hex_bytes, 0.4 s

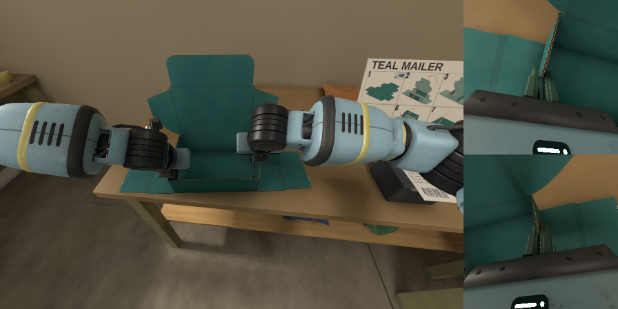R 67 383 357, -1 86 51, 100 0 2, 2. L -162 408 330, -2 85 53, 100 0 3, 10. Base. Head 0 48. Camera 437, 0 74 67, 100 0 0

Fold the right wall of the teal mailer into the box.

7FB8057FE80D7FD7F0BA280881E8117FF7EF7FEFF6800800800800800
